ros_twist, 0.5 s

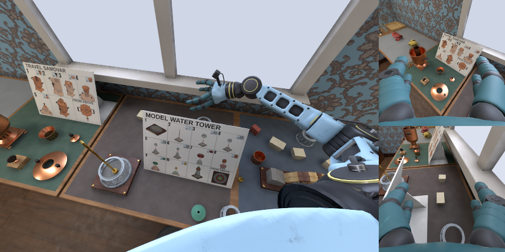R 569 -198 282, 54 73 -42, 80 -60 0, 111, tips 19 -64 131, 19 64 131, -19 64 131, -19 -64 131. L 471 500 509, 91 16 -38, 17 -99 0, 112, tips 19 66 131, 19 -66 131, -19 -66 131, -19 66 131. Base. Head -18 54. Camera 123 -23 722, 56 -18 -81, -31 -95 0

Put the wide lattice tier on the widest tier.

right_twist: {linear: {x: -0.064, y: -0.101, z: -0.221}, angular: {x: 0.00, y: -0.01, z: -0.09}}
right_gripper: {position: 0.111}
right_thumb: {thumb_x: 0.000, thumb_y: 0.000, thumb_z: 0.000}
right_index: {index_x: 0.000, index_y: 0.000, index_z: 0.000}
right_middle: {middle_x: 0.000, middle_y: 0.000, middle_z: 0.000}
right_ring: {ring_x: 0.000, ring_y: 0.000, ring_z: 0.000}
left_twist: {linear: {x: 0.000, y: -0.001, z: 0.000}, angular: {x: 0.00, y: 0.00, z: 0.00}}
left_gripper: {position: 0.112}
left_thumb: {thumb_x: 0.000, thumb_y: 0.000, thumb_z: 0.000}
left_index: {index_x: 0.000, index_y: 0.000, index_z: 0.000}
left_middle: {middle_x: 0.000, middle_y: 0.000, middle_z: 0.000}
left_ring: {ring_x: 0.000, ring_y: 0.000, ring_z: 0.000}
cmd_vel: {linear: {x: 0.000, y: 0.000}, angular: {z: 0.000}}
head: {pan: 0.00, tilt: 0.00}
